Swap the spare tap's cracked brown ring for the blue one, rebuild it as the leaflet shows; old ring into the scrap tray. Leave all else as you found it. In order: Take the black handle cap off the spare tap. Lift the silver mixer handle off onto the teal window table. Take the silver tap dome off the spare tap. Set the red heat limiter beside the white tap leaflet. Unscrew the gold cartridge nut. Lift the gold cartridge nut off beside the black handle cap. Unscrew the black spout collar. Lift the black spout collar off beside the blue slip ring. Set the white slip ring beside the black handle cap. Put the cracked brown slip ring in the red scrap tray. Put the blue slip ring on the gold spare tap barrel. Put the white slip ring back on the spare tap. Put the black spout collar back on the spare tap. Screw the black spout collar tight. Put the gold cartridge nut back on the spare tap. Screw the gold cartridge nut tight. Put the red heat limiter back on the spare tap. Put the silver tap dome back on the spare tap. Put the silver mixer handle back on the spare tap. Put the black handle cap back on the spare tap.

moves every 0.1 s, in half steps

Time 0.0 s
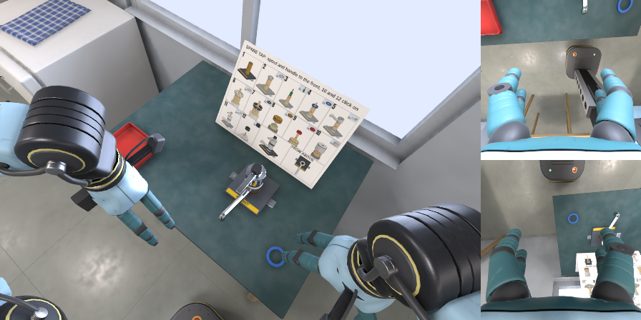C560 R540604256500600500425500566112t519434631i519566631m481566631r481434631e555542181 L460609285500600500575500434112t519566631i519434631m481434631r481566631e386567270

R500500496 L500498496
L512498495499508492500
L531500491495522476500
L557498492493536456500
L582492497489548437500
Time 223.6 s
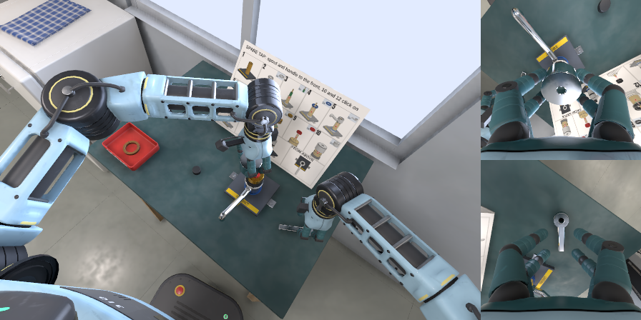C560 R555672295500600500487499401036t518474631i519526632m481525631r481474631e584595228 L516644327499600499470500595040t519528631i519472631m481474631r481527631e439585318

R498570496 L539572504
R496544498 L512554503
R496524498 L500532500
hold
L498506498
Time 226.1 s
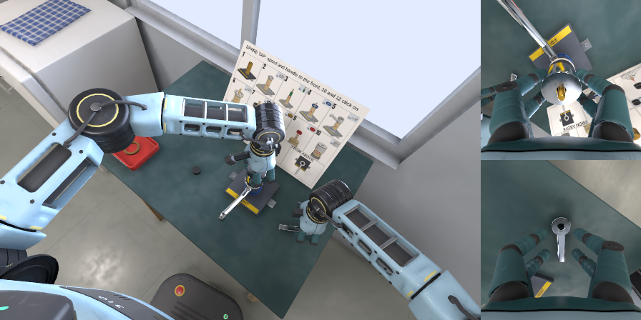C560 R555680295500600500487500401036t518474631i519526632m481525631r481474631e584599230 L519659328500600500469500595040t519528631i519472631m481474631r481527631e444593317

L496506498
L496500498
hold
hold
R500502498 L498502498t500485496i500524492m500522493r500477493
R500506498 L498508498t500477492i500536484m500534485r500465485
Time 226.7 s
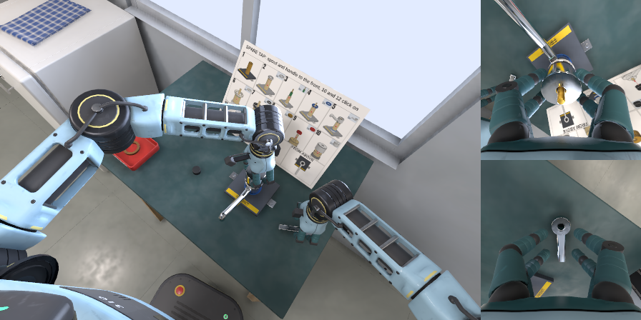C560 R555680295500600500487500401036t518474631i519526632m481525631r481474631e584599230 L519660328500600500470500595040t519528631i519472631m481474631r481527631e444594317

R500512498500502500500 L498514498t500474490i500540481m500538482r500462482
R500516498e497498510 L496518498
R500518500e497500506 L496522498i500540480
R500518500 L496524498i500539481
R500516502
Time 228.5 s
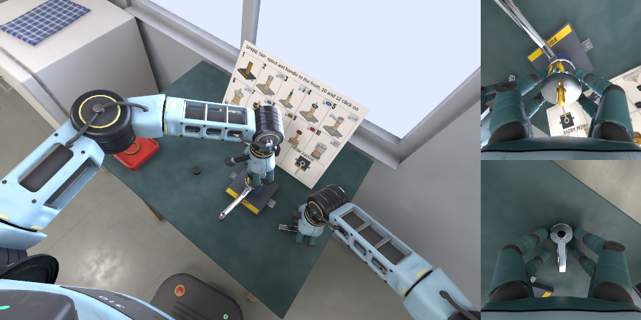C560 R555686295500600500486500401036t519474631i519526631m481525631r481474631e583600231 L519661328500600500470500595038t520527630i519473630m481475630r481526630e444594317

Rt500510500i500491500m500490500r500509500 Lt499484495i500525491m500524491r500476491
R498500498500498500500t500512500i500489500m500488500r500512500 Lt500497499i500504499m500504499r500496499
Rt500513500i500489500m500487500r500512500 Lt500502500i500498500m500498500r500502500
R498500496500500500500t500504498i500495498m500496498r500503498 L496494498t500503500i500497500m500497500r500503500
R498502496t500511495i500482493m500488494r500510495 L496480498t500504500i500497500m500497500r500504500
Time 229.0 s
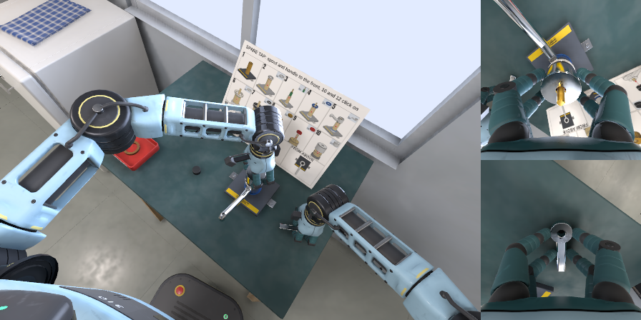C560 R555686296500600500486500401028t519479632i519523632m481515631r481485630e583600231 L519661328500600500470500595045t520530630i519469630m481471630r481529630e444594317

Rt500518491i500472487m500479488r500519489 L496458498
Rt500520491i500471486m500478488r500521489 L496434498t500501500i500498500
R498496498m500480490 L492416499500498500500m500499500
R498480498i500472487 L475408509500492500500m500498500r500502500
R498456500t500513495i500480492m500488494r500512495 L452412517500484500500t499501500m500497500
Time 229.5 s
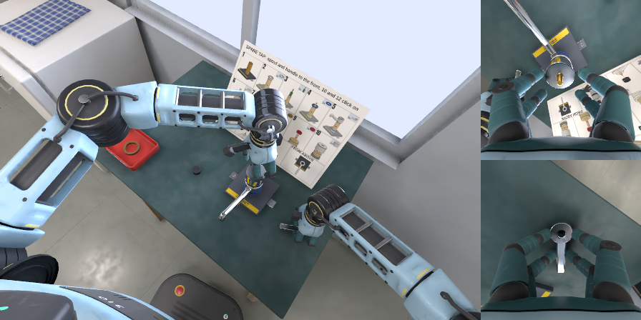C560 R555685295500600500486500401025t518480630i519522631m481513629r481487629e583600231 L518648329500600501467500595049t520532630i519467630m481469630r481532630e442588317

R496418500m500488495r500511495 L421434533500474500500t499501501i500499500
R494388501i500479492m500488495 L396462541498464500500t499502502i500499501m500498501r500502501
R488364505500494500500t500514495i500477491m500486494r500512495 L379488549498460500500t499501501
R481354512500486500500t500516494i500474489m500484492r500515493 L373506552498456502500
R462356524498472500500t500518493i500472487m500481491r500518492 L375522552498458502500
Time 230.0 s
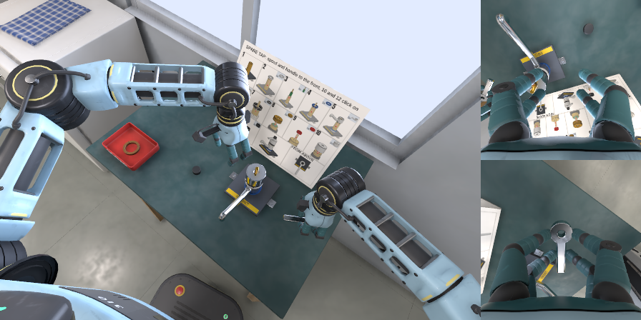C560 R554663297500600501490501401025t518480630i519522631m481514629r481487629e584593227 L498642337501600500446500584051t519534631i519466631m481466631r481534631e425584322

R444364538498458500500i500470486m500480490r500519491e475444545 L378540547498458502500
R420386557498438500500 L390562544500462502500
R401410571498424502500i500471486 L404584538500468502500
R386440581498412502500 L425604530500474502500
R378464585500406502500 L444618520500482500500
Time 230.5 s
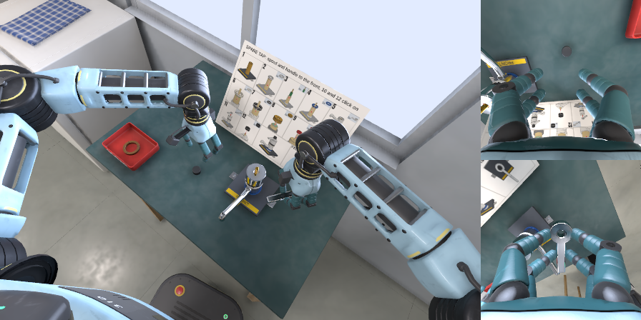C560 R537644309499600499534499406025t518480630i519521630m481514629r481487629e577585240 L479656345500600500428500570051t518534631i519466631m481466631r481534631e407589324

R377482588500404502500 L465622510500488500500
R380496583500408502500 L480620504e502548504
R401512569500424502500 L490604501e510540503
R429526548502444502500 L496582498e514530502
R459528527502468502500 L498552496
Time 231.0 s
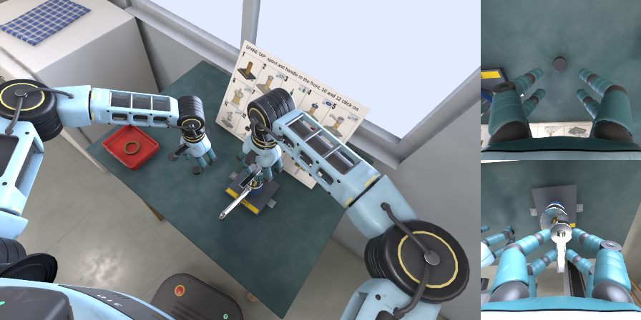C560 R518645323499600497577499436025t518480630i519521630m481514629r481487629e561586259 L476677347500600500426500567051t518534631i519466631m481466631r481534631e406597324

R481520510 L500528496
hold
Rt501513495i500478491m500489495r500510496
Rt501513496m500489496
hold
hold
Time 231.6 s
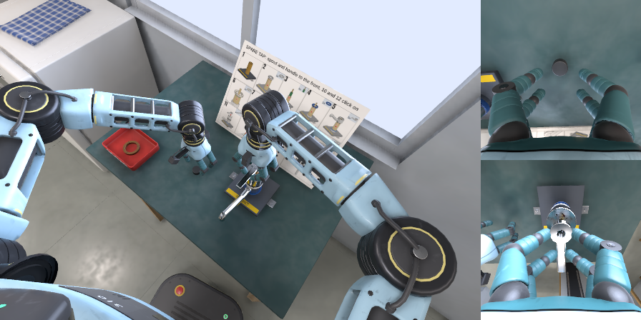C560 R516647324499600498579500439026t519480631i519521630m481514630r481487629e559587261 L476679346500600500426500567051t518534631i519466631m481466631r481534631e407599324

hold
hold
R504500496 L504498496
hold
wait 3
Rt500513496i500480492m500491497r500509497 L500500498t500495500i500505500m500505500r500495500
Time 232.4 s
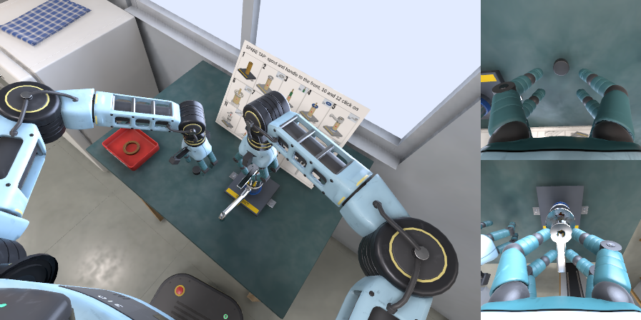C560 R517647324499600498579500439026t519480631i519521630m481514630r481487629e559587260 L476679346500600500426500567051t518533631i519466631m481467631r481534631e407599325

R500502496t500511497i500483494m500494498r500506498 L502504498
R500506496t500509498i500486495m500496499r500503499 L502508498t500495500i500505500m500505500r500495500
R500510496i500487495m500497499r500502499 L504512498t500495500i500505500m500505500r500495500
R502512498t500508497i500488496m500498499r500502499 L502514498t500495500i500505500m500505500r500494500
R502512498i500489496r500502499 L502514500t500498500i500504499m500504499r500496499
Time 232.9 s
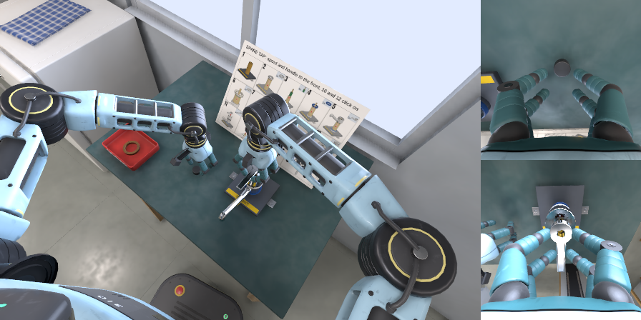C560 R517648324499600498579500439027t519479631i519522630m481515630r481485629e559588261 L477681346500600500426500567035t518525631i519474631m481474631r481526631e408599325

R500512498t500507498m500499500r500502500 L500514500t500499500i500502500m500502500r500498500
R500512498r500501500 L500514498t500497499i500505499m500505499r500495499
R500516496t500507498i500487496m500497499r500502499 L500514498t500499500i500501500m500501500r500499500
R500518498t500508498i500486496m500496499r500504499 L502514498
R502518498t500508498i500486496m500494498r500505498 L502516498
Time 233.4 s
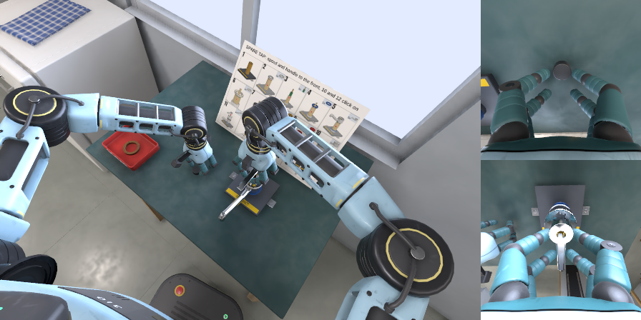C560 R516651324499600498579500439023t519481630i519520630m481515630r481486629e559589261 L477684346500600500426500567032t518524631i519477631m481477631r481524631e409601325

R502518498 L500512498
R502518498 L500508498
R500512498t500503499i500496499m500494497r500504498
Ri500501501
Rr500505498
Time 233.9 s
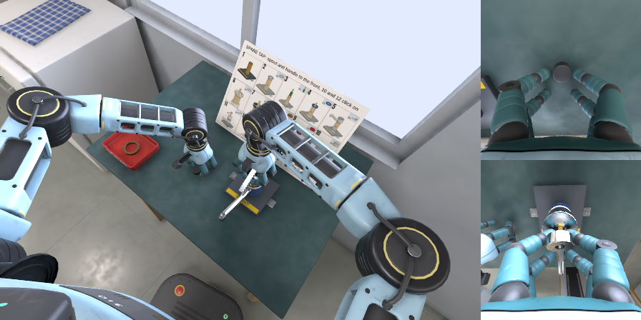C560 R517653324499600498579500439010t519486629i519513628m481514629r481485629e559590261 L477686346500600500426500567032t518524631i519476631m481476631r481524631e409602325

R500500498
Ri500498500
Ri500498499m500494498r500506498
hold
R500490496t500501500i500498499m500493498r500507498
R500476496
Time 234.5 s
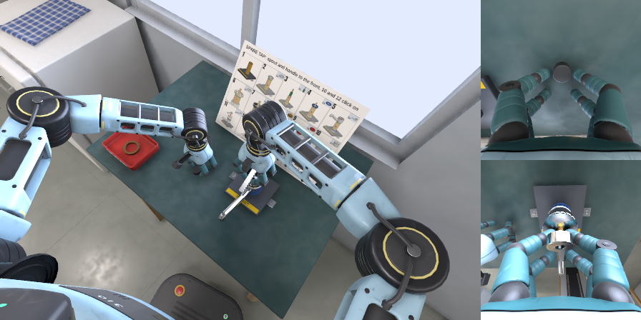C560 R517654324499600498579500439010t519486629i519512628m481514629r481486629e559590261 L477686346500600500426500567032t518524631i519476631m481476631r481524631e409602325

R500462496
R500454498m500493497
R507452489
R522454476r500507497
R541464455
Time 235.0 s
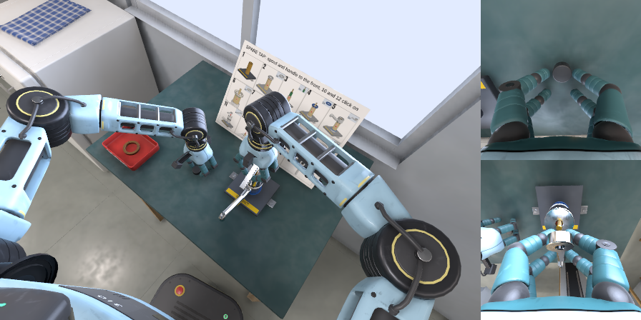C560 R517646323499600498579500439009t519486629i519512628m481514629r481486629e560587259 L477686346500600500426500567032t518524631i519476631m481476631r481524631e409602325

R561476435
R574490420e573492426
R581496411e573494416
R581508409e569500412
R577526413
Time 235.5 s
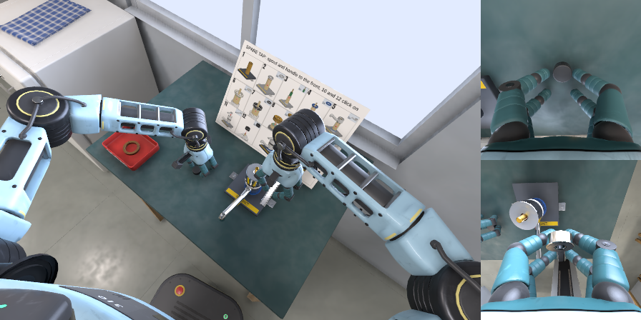C560 R531643309499600499579500439009t519487629i519512628m481514629r481486629e574585245 L477686346500600500426500567032t518524631i519476631m481476631r481524631e409602325

R567552427
R549580447
R529600467
R514614482
R503616492
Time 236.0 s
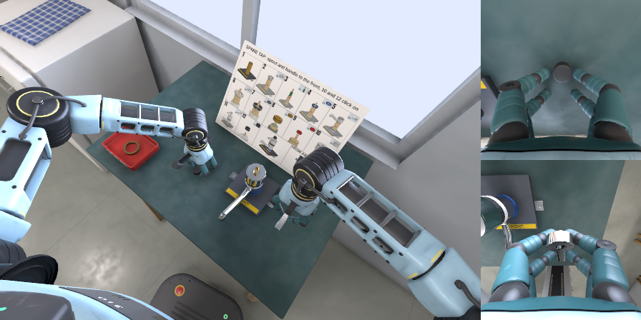C560 R540658299499600498579500439009t519487629i519512628m481514629r481486629e581592236 L477686346500600500426500567032t518524631i519476631m481476631r481524631e409602325

R499612494
R498596496
R500576496e495526513
R500554496
R500540498
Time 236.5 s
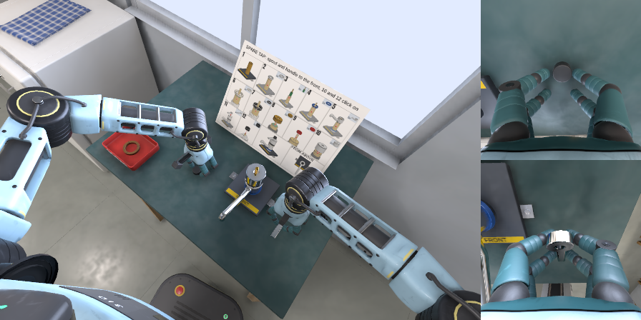C560 R540676299499600498579499439009t519487629i519512628m481514629r481486629e580598238 L477686346500600500426500567032t518524631i519476631m481476631r481524631e409602325

R498528498
hold
hold
hold
hold
hold
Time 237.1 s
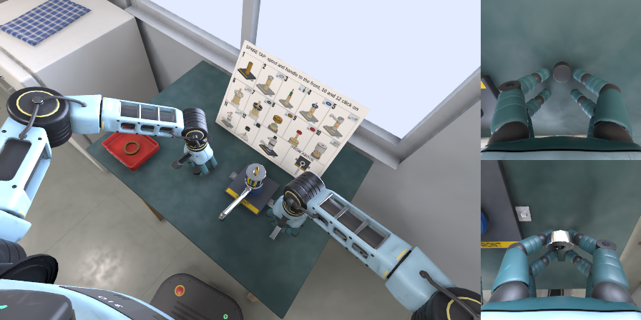C560 R540680299499600498579500439009t519487629i519512628m481514629r481486629e580600239 L477686346500600500426500567032t518524631i519476631m481476631r481524631e409602325

hold
Rm500494498
hold
hold
R498510498
R498518498
R498518498
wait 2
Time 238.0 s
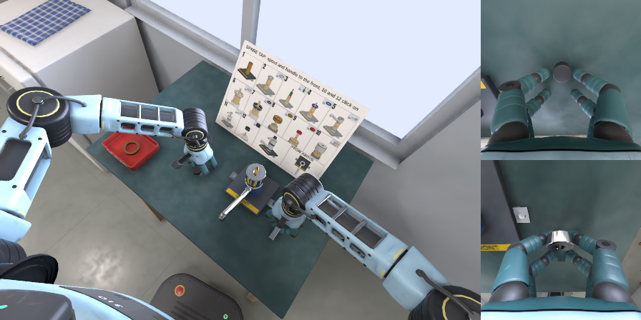C560 R540682299499600498579500439009t519487629i519512628m481514630r481486629e579601239 L477686346500600500426500567032t518524631i519476631m481476631r481524631e409602325

hold
R500500498t500501499
hold
hold
Rt500501500
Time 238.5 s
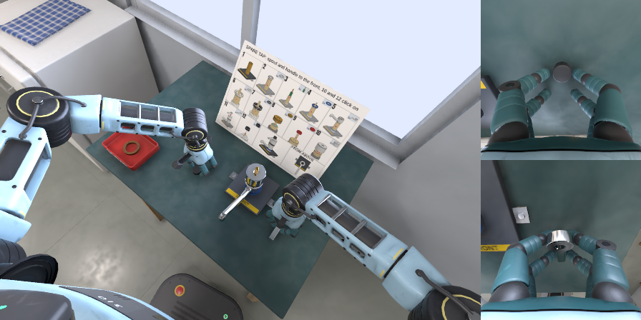C560 R540682299499600498579500439009t519487628i519512628m481514630r481486629e579601239 L477686346500600500426500567032t518524631i519476631m481476631r481524631e409602325

Rt500495500i500502500m500498501r500502501
Rt500496499
hold
Rt500497499i500502500
Rt500495499i500502499
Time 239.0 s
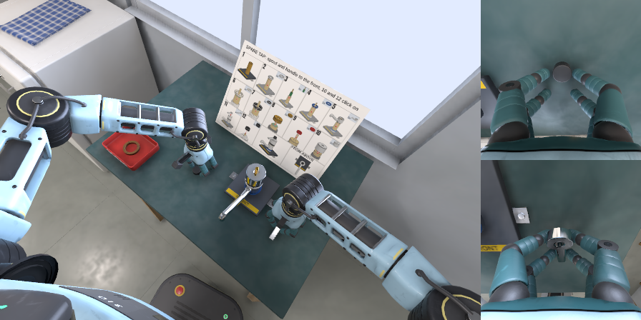C560 R540682299499600498579500439017t519481627i519515628m481515631r481485631e579601239 L477686346500600500426500567032t518524631i519476631m481476631r481524631e409602325

Rt500494501
Rt500494502i500502500
hold
hold
hold
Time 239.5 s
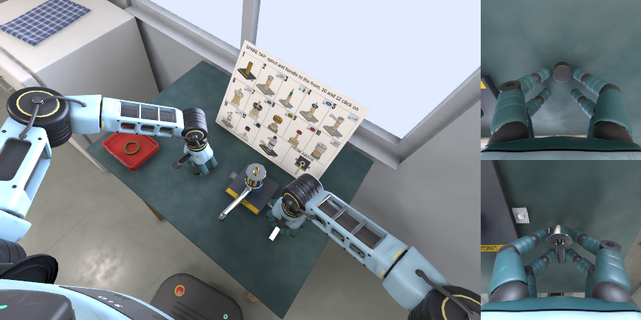C560 R540682299499600498579500439026t519475629i519517628m481515631r481485631e579601239 L477686346500600500426500567032t518524631i519476631m481476631r481524631e409602325

Rt500501500i500505502
Rr500503500
Ri500506501m500498500
Ri500506501
Ri500506501r500502500
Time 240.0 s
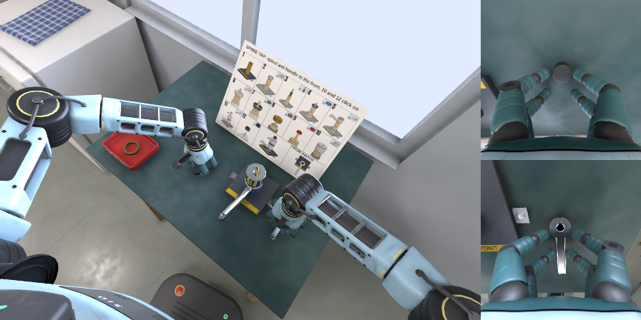C560 R540682299499600498579500439032t519476629i519524630m481515632r481486631e579601239 L477686346500600500426500567032t518524631i519476631m481476631r481524631e409602325

Rm500497500
hold
hold
hold
R498506498
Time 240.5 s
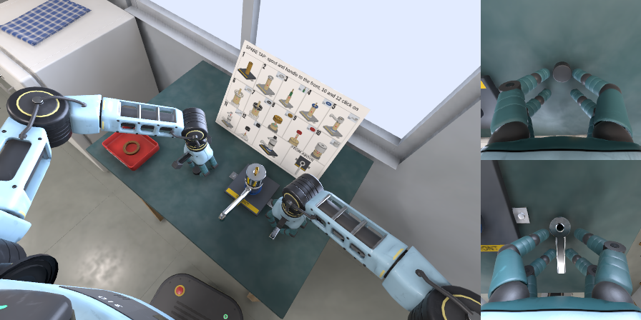C560 R540682299499600498579500439035t519476629i519527631m481515632r481485632e579601239 L477686346500600500426500567032t518524631i519476631m481476631r481524631e409602325

R498512498502500498500
R498518498
R500518498504500498500
hold
R500506498
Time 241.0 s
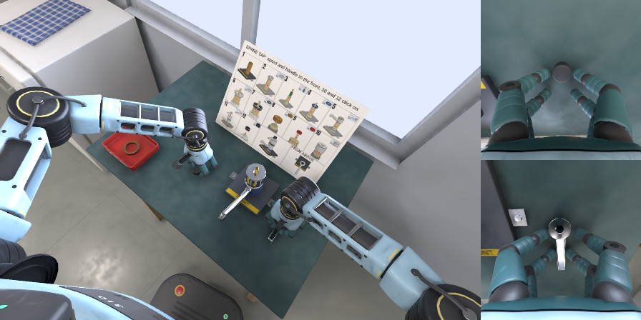C560 R540685299500600499579500439035t519476629i519527631m481515632r481485632e579602239 L477686346500600500426500567032t518524631i519476631m481476631r481524631e409602325

hold
hold
hold
R500500498500498500500m500499500r500501500
Rm500501500r500501500
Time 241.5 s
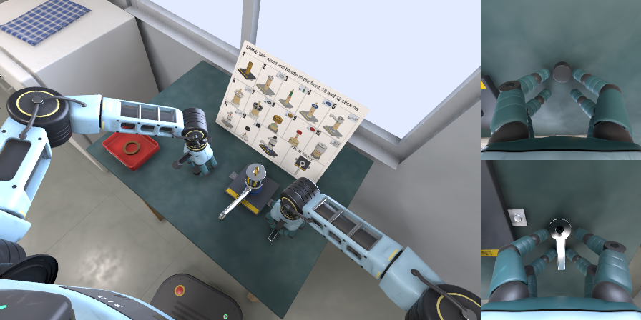C560 R540686299500600500579500439035t519476629i519527631m481515632r481485632e579602239 L477686346500600500426500567032t518524631i519476631m481476631r481524631e409602325

Rt500498500i500502500m500502500r500498500
Rt500499500i500501500m500503500r500497500
R500500502t500502500i500498500
R502500504500498500500i500497500
R503502506500496500500m500502500
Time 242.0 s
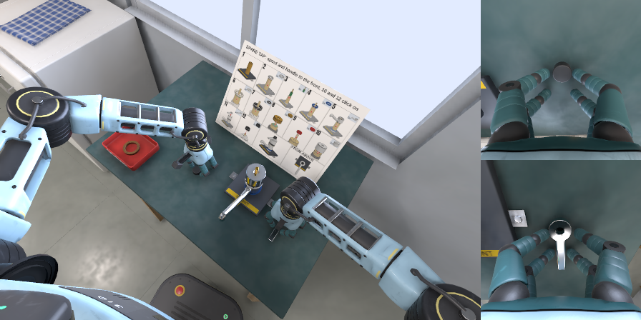C560 R540686299500600499580500440033t519477629i519526631m481517632r481482632e579602240 L477686346500600500426500567032t518524631i519476631m481476631r481524631e409602325

R503504506
hold
R500504502502498500500
Rr500499500
Rm500501500
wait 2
Rm500501501r500498500
Rt500507502i500490501m500494500r500506500
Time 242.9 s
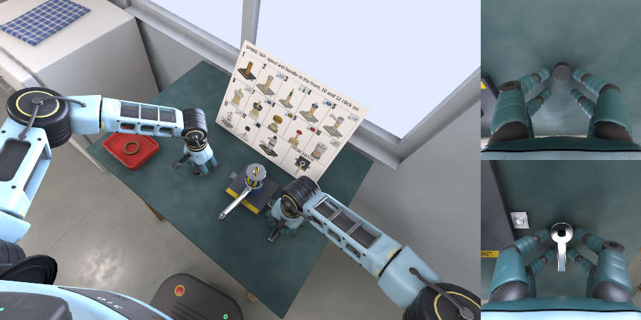C560 R541686300500600500581500441032t519477629i519525631m481518632r481483631e579603240 L477686346500600500426500567032t518524631i519476631m481476631r481524631e409602325

Rt500508502i500489501
R500502498500498500500t500500501i500499500m500494499
R500504498500500500500t500504498i500490496m500490496r500509496
Rt500511494i500479491m500480490r500519490
Rt500518492i500470486m500473485r500527484
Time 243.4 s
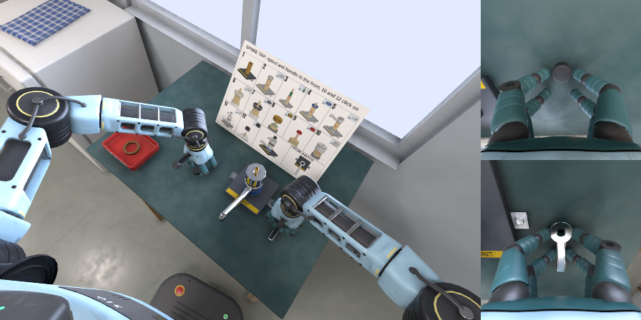C560 R541686300500600500581500441026t519479630i519522631m481514631r481487631e579603240 L477686346500600500426500567032t518524631i519476631m481476631r481524631e409602325

Ri500472487
Rr500526486
R500492498
R500474498
R500444498
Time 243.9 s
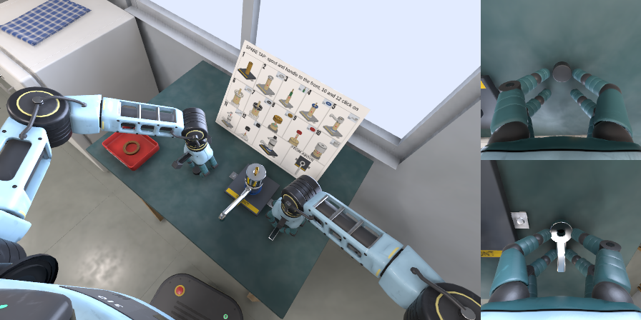C560 R541684300500600500581500441024t518480630i519521631m481513631r481487631e579602240 L477686346500600500426500567032t518524631i519476631m481476631r481524631e409602325

R498410498
R496380500
R490362505
R480356516e491440509
R465360532e477440531
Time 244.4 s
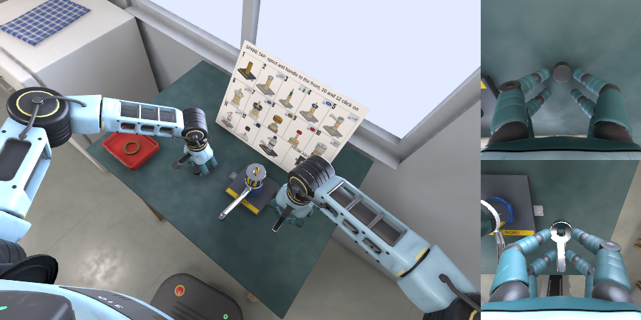C560 R539661302500600500581500441024t518480630i519521631m481513631r481487631e580594237 L477686346500600500426500567032t518524631i519476631m481476631r481524631e409602325

R445372550498502500500
R427392568
R412418582498504502500
R403446591
R407474586498502502500
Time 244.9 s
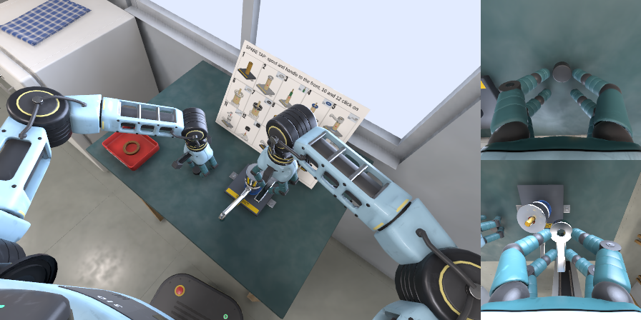C560 R525644316499600498580500440024t518480630i519521631m481513631r481487631e569586251 L477686346500600500426500567032t518524631i519476631m481476631r481524631e409602325

R425504568
R448522544500502500500
R474524521
R489516507
hold
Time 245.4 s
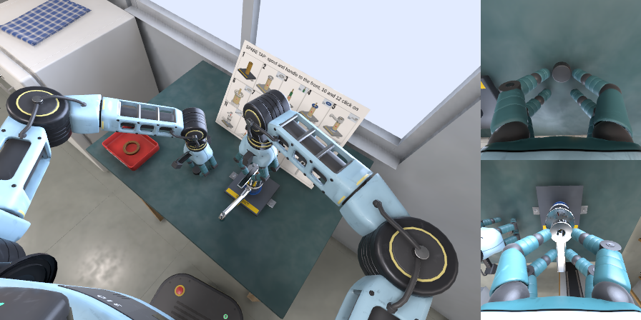C560 R517646324499600498579499439024t518480630i519521631m481513631r481487631e559587261 L477686346500600500426500567032t518524631i519476631m481476631r481524631e409602325

hold
hold
R498502498
R498504496
R498506496
hold
